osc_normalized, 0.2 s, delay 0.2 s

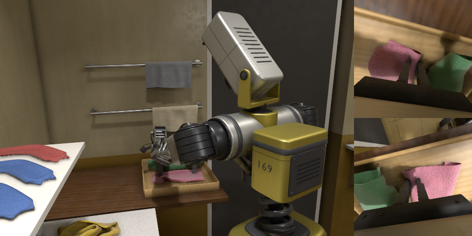R 529 -84 23, 1 4 -100, -94 34 1, 19. L 591 74 24, 2 5 -100, 94 -34 0, 18. Base. Camera -470 559 571, 85 -47 -23, -49 -87 -3

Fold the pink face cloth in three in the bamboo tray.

[-0.013, 0.003, 0.001, 0.003, -0.003, 0.002, 0.83, -0.011, 0.005, 0.000, -0.003, -0.006, 0.010, 0.83, 0.000, 0.000, 0.000]
